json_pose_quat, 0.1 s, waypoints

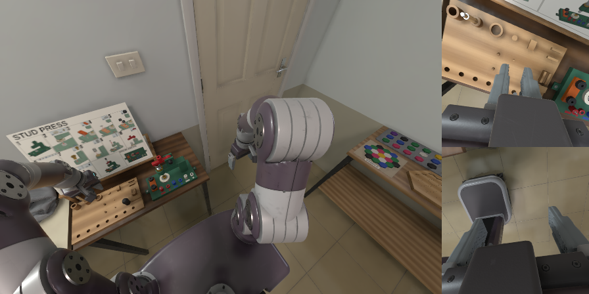R 276 -308 195, 0 0 -100, 0 -100 0, 94. L 509 284 140, 27 5 -96, 21 -98 0, 21. Base. Camera 7 -40 742, 54 -33 -77, -52 -86 0
{"right": {"position": [0.276, -0.308, 0.195], "rotation": [0.001, -1.000, 0.000, 0.000], "gripper": 0.094}, "left": {"position": [0.509, 0.284, 0.140], "rotation": [0.013, -0.985, -0.103, -0.137], "gripper": 0.021}, "base": [0.000, 0.000, 0.000]}

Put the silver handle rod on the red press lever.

{"right": {"position": [0.276, -0.309, 0.195], "rotation": [0.000, -1.000, 0.000, 0.000]}, "left": {"position": [0.531, 0.341, 0.130], "rotation": [0.021, -0.980, -0.119, -0.157]}, "base": [0.000, -0.001, 0.000]}
